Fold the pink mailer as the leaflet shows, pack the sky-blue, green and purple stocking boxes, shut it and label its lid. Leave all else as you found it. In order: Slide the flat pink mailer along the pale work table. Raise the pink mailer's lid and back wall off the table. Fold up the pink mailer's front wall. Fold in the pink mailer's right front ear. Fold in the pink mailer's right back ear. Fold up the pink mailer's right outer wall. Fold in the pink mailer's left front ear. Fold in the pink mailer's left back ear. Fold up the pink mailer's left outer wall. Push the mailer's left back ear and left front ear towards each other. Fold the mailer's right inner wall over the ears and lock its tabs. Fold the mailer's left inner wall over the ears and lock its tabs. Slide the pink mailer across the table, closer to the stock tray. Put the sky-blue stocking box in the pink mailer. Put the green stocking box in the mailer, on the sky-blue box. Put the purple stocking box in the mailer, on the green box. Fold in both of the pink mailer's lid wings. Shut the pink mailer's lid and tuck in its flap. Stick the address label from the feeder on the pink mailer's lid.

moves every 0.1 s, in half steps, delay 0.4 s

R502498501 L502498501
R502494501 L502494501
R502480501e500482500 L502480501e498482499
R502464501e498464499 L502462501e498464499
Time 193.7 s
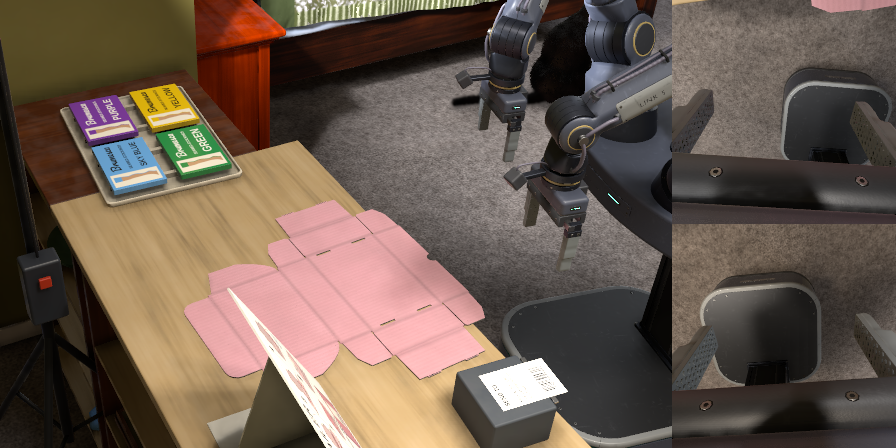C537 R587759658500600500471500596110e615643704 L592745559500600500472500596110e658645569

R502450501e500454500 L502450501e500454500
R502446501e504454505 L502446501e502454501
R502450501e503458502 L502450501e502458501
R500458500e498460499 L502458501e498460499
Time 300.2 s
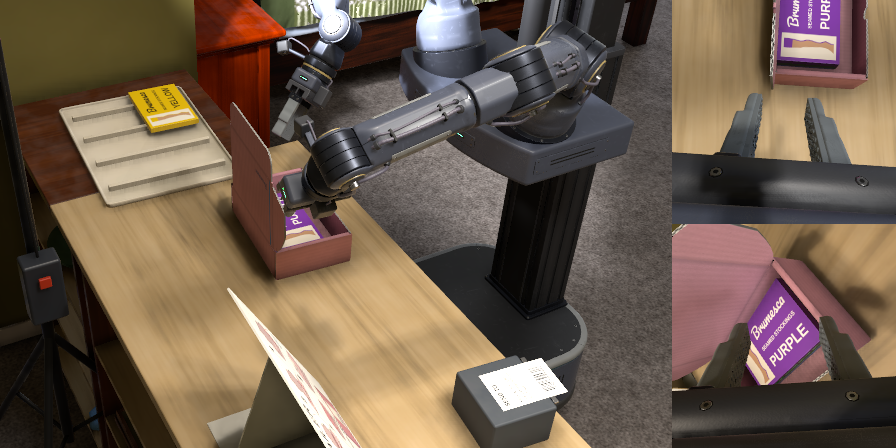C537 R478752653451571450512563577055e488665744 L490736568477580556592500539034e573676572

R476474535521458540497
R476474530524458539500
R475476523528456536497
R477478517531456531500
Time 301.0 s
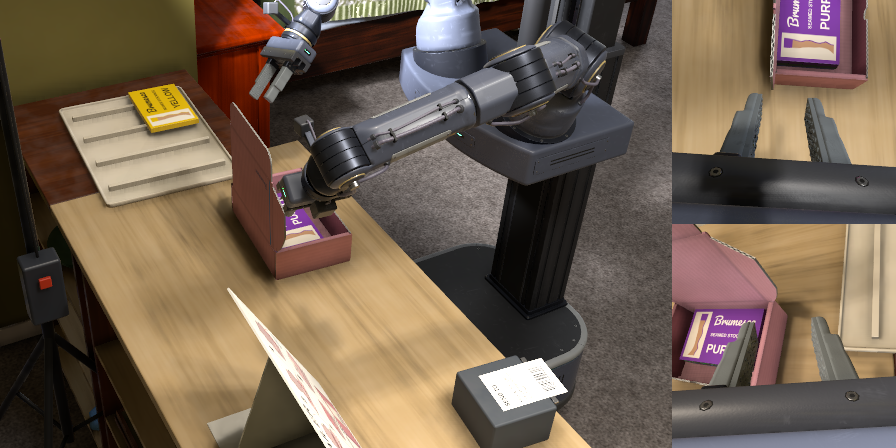C537 R468741668453560436434524571043e503649759 L490736568477580556592500539034e573676572

R483486481534450513500 L495506502
R486490476535450508500 L488514505500498500500
R485490471535448504500 L484518507
R486492464536452497500 L485516505498496499500
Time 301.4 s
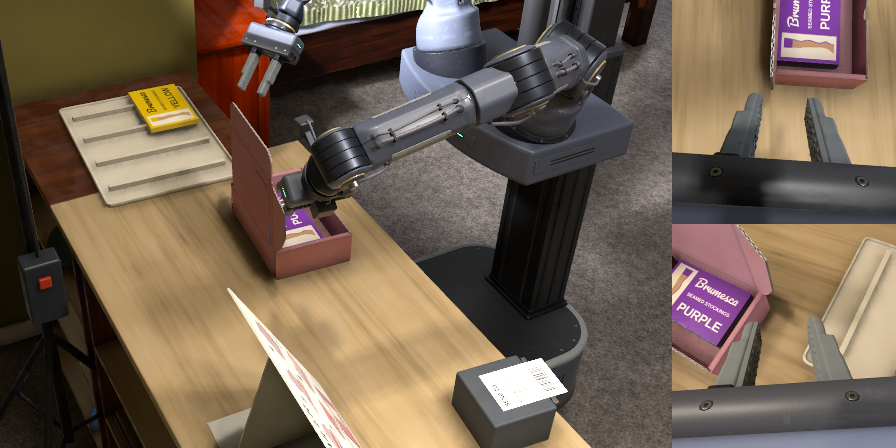C537 R463738667465570437411496545037e508641753 L490736568477580556592500539034e573676572

R481494445538462482500 L491510504
R479496428539476472500
R487498446529490477500
R497496477
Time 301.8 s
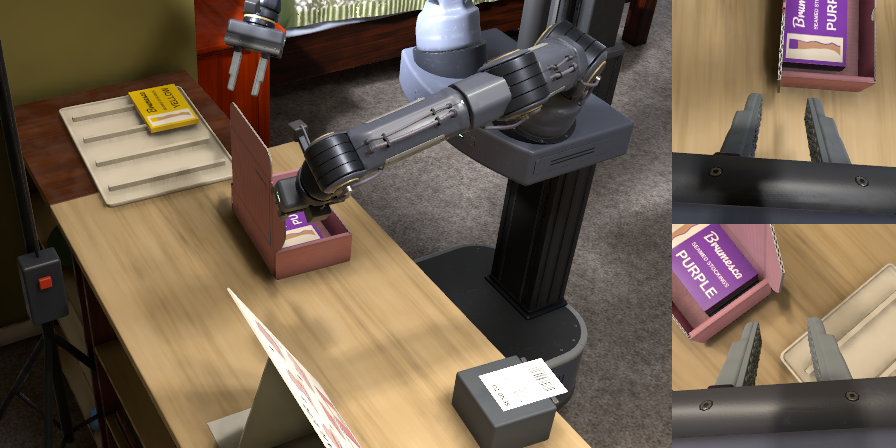C537 R459736659487585450401487504037e507639741 L487739569476580555591499541034e570678573

hold
hold
R499526493502506497493 L494520519502496497493
R498552483504510493500 L486544536504492493500
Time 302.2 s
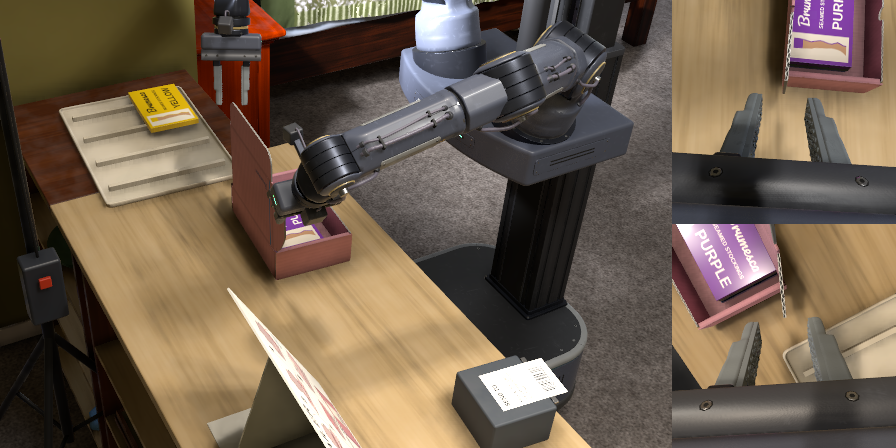C537 R456736650502593464400500495037e501645725 L486740569476580555591499541034e570678573

R500562479501508494500 L485552542
R503550483499504497500 L488542533
R503542486500500500493 L490536529
R502536488 L492532526
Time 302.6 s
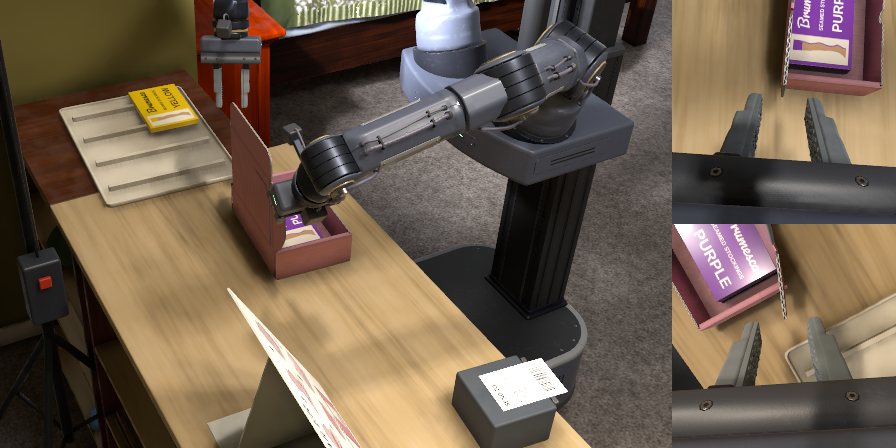C537 R456741648503594466400503499035e499648722 L485744573476580555590497544034e568679573

R502522492500500500493 L497518514500498500493
hold
R502498501499500502496 L502498501500500500493
R501498503499500502494
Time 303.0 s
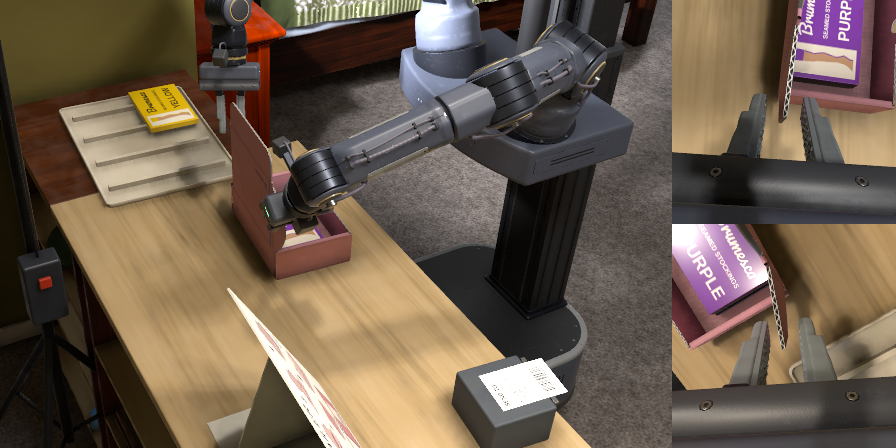C537 R456751645503594466400504500023e495653717 L482753578476580555589496544027e567682573

R501498503500500500496 L501498503499500502495
R501498503500500500497
R502498501500500500497 L502498501500500500497
hold
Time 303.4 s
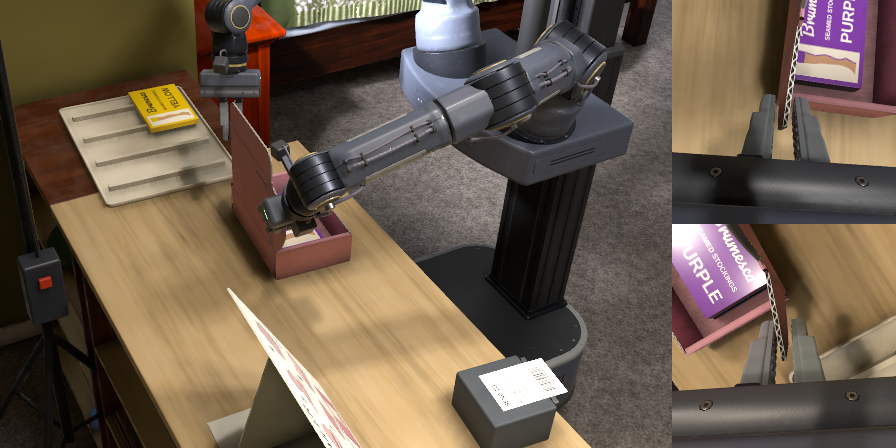C537 R457752644503594465400503500010e495654717 L482754579476580555589496545013e566683573

hold
hold
R501498503500500500504 L502498501500500500497
hold
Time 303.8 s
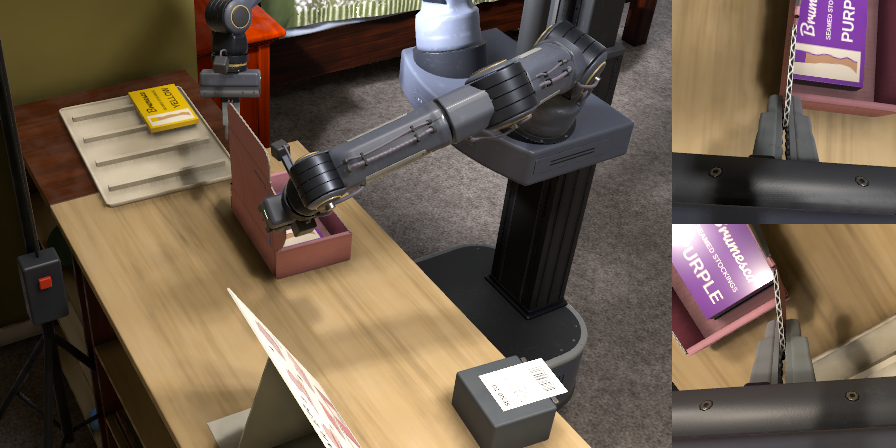C537 R456752644503594466400504500003e495654717 L482754579476580555589496545002e567682573

hold
L503496502500500500504
hold
hold
L502498501
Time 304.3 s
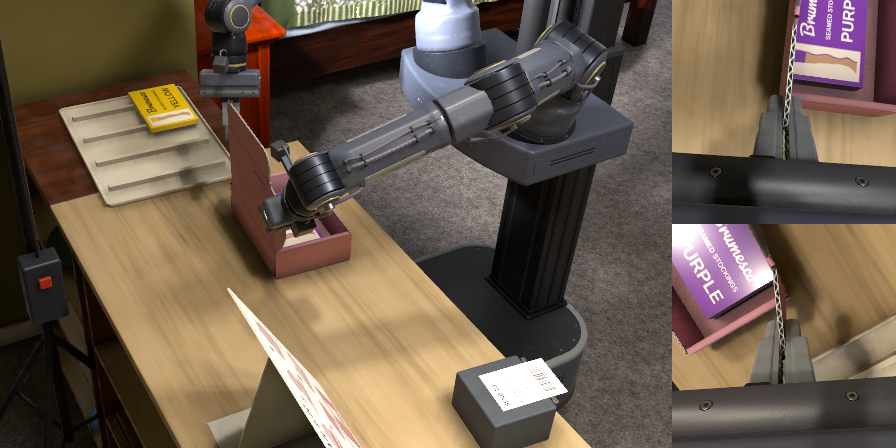C537 R456752644503594466400504500003e495654717 L482754579476580555589496545002e566683573

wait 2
R507500504498512503500 L507498504498484503500
R512500502497522505500 L514498508497468505500
R516500504498528508500 L519498511497460505500
R515500502499528506500 L517498510497460505500
R512500502497528505500 L516498512497460505500
